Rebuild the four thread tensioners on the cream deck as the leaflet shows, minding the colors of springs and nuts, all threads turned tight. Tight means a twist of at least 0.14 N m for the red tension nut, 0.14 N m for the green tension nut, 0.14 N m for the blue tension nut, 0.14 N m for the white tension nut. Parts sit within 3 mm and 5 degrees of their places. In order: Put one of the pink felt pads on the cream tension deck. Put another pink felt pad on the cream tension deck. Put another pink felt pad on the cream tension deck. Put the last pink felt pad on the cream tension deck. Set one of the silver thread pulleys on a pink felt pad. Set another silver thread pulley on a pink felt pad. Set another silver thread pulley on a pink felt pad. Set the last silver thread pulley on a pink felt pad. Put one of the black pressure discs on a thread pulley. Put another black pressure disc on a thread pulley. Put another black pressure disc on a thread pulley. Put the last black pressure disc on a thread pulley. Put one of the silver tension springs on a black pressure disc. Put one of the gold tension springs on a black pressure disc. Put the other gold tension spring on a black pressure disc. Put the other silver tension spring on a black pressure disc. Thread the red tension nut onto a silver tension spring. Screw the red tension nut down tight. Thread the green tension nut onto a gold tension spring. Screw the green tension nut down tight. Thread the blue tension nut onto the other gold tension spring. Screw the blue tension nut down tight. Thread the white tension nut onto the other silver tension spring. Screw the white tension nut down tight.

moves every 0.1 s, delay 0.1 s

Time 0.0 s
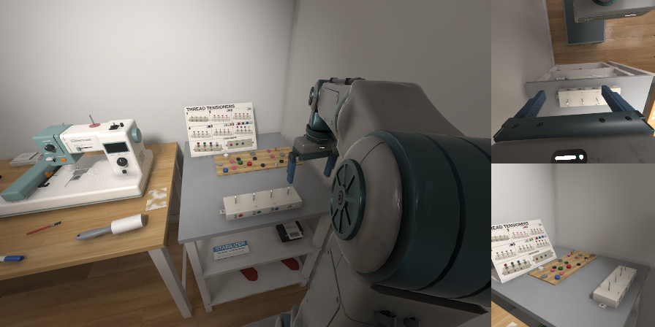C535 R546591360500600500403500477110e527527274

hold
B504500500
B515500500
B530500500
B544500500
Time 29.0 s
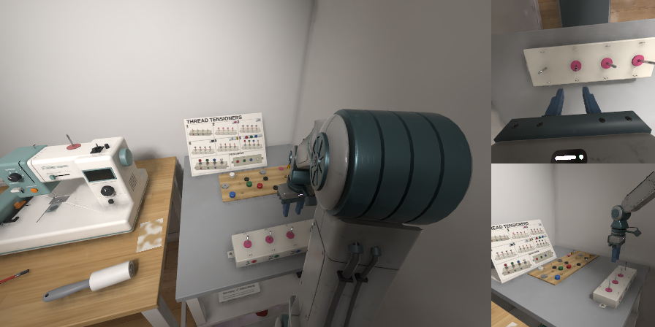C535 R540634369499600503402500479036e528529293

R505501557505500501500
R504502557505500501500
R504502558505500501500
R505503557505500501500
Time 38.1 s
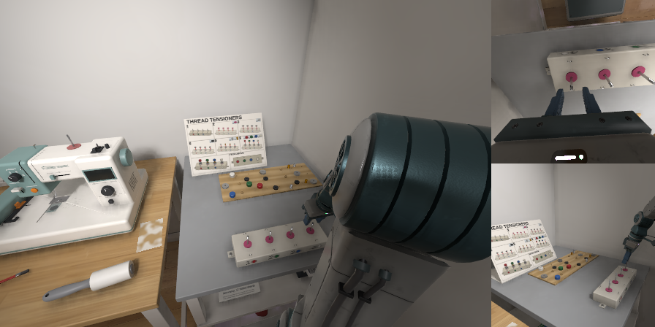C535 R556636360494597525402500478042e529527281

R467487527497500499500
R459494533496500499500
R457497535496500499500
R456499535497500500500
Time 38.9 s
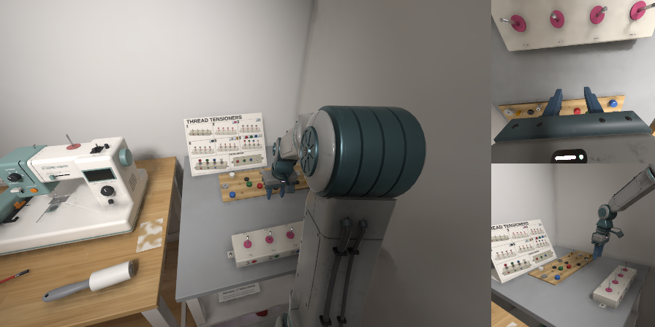C535 R523633387497599515402500479042e527531302

R456504535497499499500
R457508534496500500500
R458512535496500500500
R458514535496500500500
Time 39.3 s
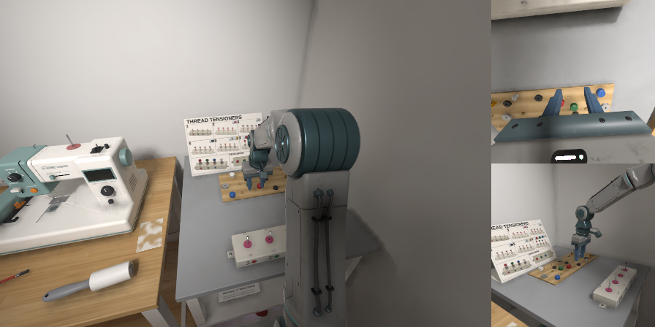C535 R508635400498600510402500479042e523536314

R457514534497500499500
R458514534497500499500
R459515534497500500500
R460517534496500500500
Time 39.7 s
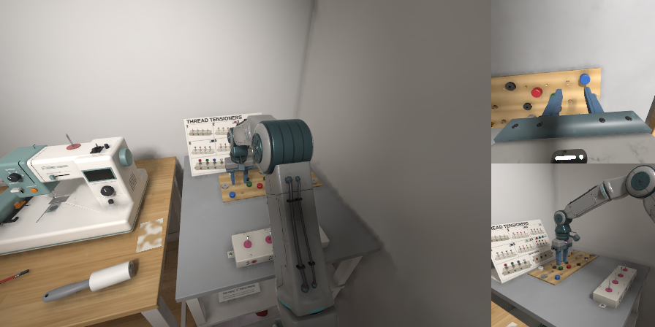C535 R489642416499600504402500479042e513551335

R461519531497500500500
R469521524498500500500
R480521517499500500500
R491514509
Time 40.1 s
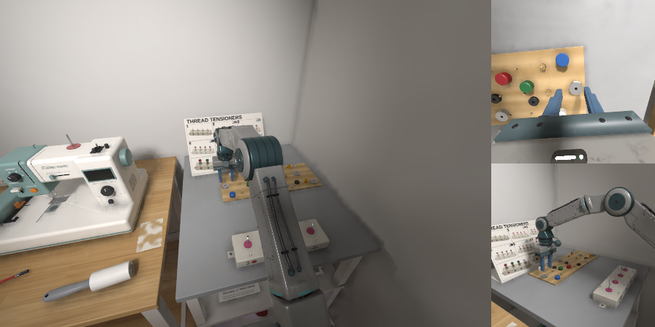C535 R476650426500600500402500479042e505566347

hold
hold
hold
hold
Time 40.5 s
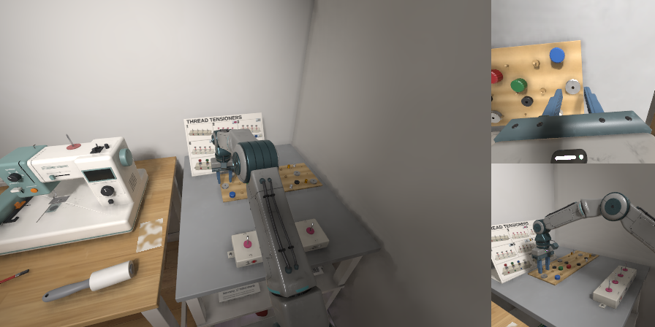C535 R475651427500600500402500478042e504567348

hold
hold
R500509500
R500517501
R500520500
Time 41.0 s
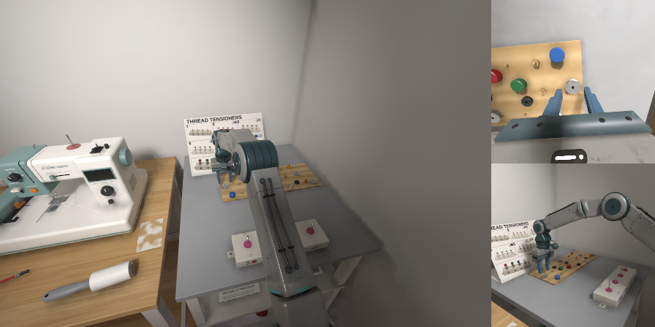C535 R475652427500600500402500478042e504567348

R500515500
R500508499
R500503500
hold
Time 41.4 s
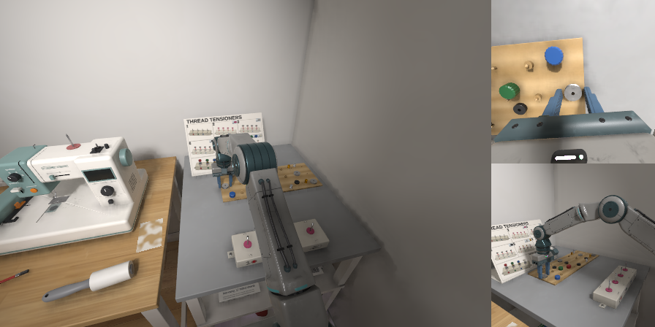C535 R475659427500600500402500478042e504570350

R500500500500500500460
R500500500500500500460
R500500500500500500490
R500500500500500500490
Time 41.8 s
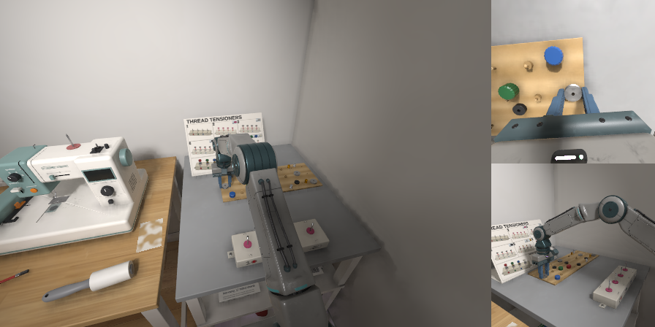C535 R475659427500600500402500478033e504570350

R501500500500500500490
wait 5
R500489500
R500477499
R502469494
R504469486
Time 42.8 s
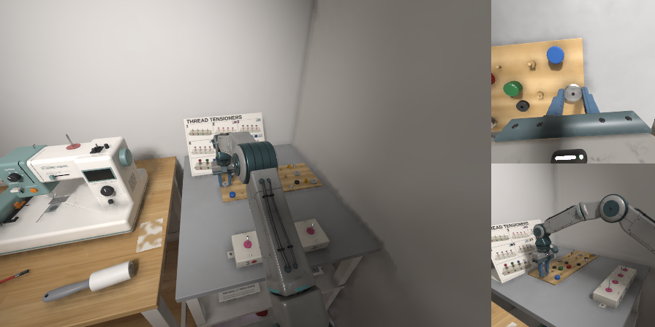C535 R475655427500600500402500478033e504568348

R509471471
R513473459
R516475451
R516478449
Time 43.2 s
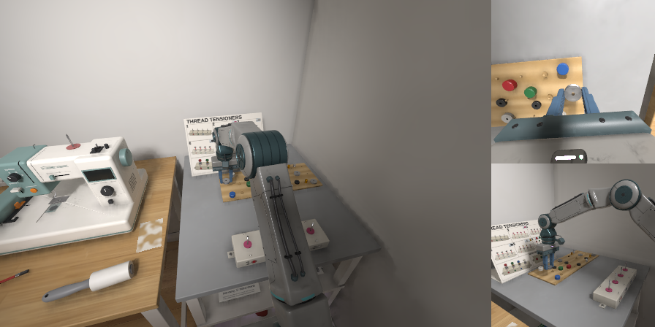C535 R479642415500600501402500478033e509551334

R517480449
R517481449
R517483448499500499500
R517487447
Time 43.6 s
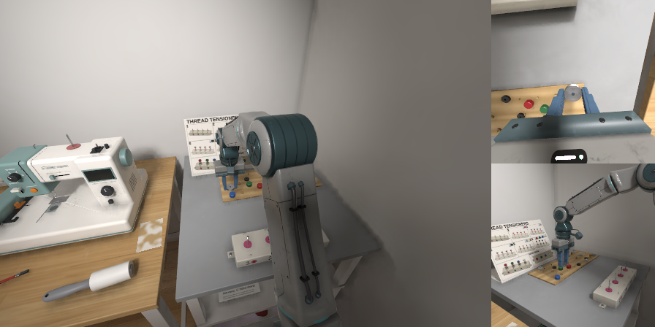C535 R486633393499600501402499479033e514537315

R518492446
R518496446
R518499445
R518500446
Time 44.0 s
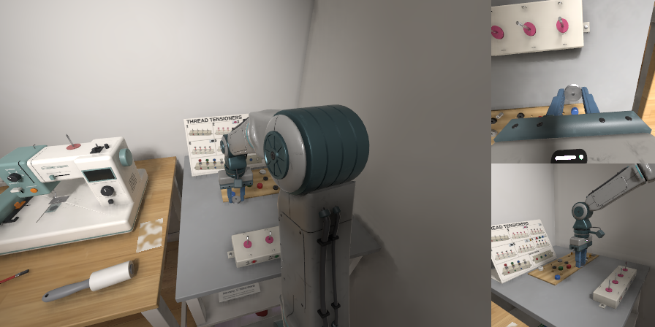C535 R493631371500600500402500479033e520530295

R518501447
R517504450
R513510461
R509514474500500499500
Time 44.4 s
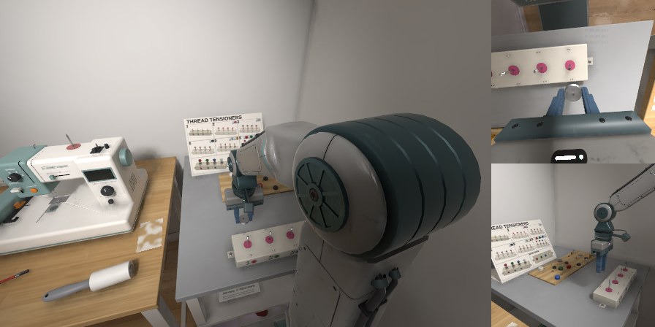C535 R499631352500600500402500479033e523527280

R504511488
R501504496
hold
hold
